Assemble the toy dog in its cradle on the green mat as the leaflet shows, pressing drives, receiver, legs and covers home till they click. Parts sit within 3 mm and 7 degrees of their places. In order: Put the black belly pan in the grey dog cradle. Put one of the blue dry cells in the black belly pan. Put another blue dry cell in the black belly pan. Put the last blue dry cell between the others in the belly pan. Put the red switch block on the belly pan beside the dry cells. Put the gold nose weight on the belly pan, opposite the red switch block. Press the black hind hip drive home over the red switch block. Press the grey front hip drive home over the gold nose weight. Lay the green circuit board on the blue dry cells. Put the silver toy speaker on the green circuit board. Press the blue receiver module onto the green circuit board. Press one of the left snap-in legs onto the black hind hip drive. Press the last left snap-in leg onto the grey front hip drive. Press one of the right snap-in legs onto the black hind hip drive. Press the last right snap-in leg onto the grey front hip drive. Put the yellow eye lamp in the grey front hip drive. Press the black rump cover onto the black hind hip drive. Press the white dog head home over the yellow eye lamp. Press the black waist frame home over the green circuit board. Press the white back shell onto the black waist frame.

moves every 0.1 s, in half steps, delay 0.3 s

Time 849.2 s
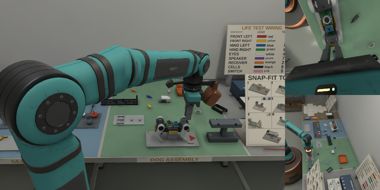C529 R547624430499600500498500600016

hold
R498504500
R496510500
R498514500
R498514500
R498512500
R498510498
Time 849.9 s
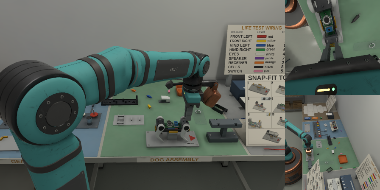C529 R547626430499600500498500600016

R498510498
R498510498
hold
hold
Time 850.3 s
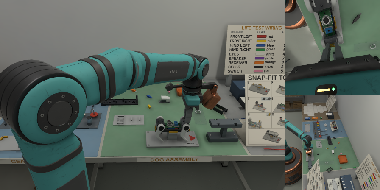C529 R547628430499600500498500600016

hold
hold
hold
R498500498500500500510
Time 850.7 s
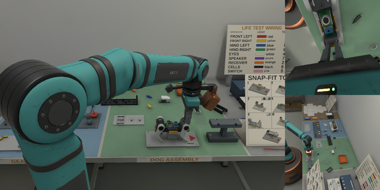C529 R547629430499600500498500600016

R498500498500500500504
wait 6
R498484498
R496470502
R480458519
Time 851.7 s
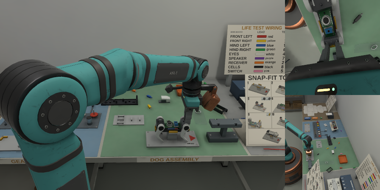C529 R547630430499600500498500600020

R457456543500496498500
R432468570500492498500
R413484591500488500500
R401494604500486502500
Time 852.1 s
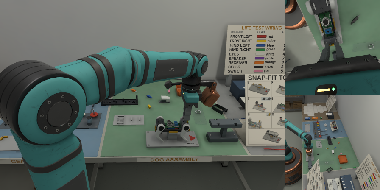C529 R544624433500600500497500600020

R397498607502484502500
R396498605502482500500
R397498605502480500500
R398500605502478502500
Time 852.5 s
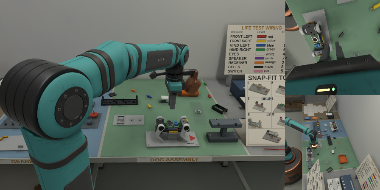C529 R527622451500600499489501599020

R400498606502478502500
R400498605502478502500
R399498607502478500500
R399498606502478501500
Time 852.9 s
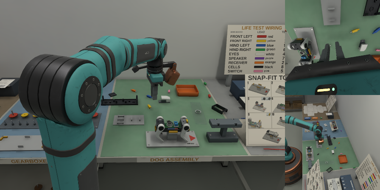C529 R509622470500600500476500597020

R398500606502478501500
R400500606501478503500
R399500606501478503500
R400502607499480502500
